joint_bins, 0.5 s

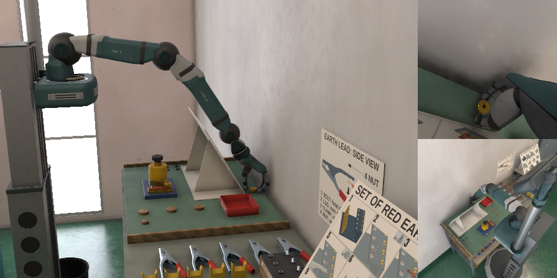R joints 9 89 59 2 11, 706 -83 31, -10 13 -99, 94 -30 -13, 34, tips 15 22 124, 24 71 125, 6 71 125. Torso joints 875. Base. Camera 204 -1802 685, 19 95 -25, 98 -19 -1

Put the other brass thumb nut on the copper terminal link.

128 128 128 128 128 50 128 133 128 128 122 128 128 122 128 128 128 128 128
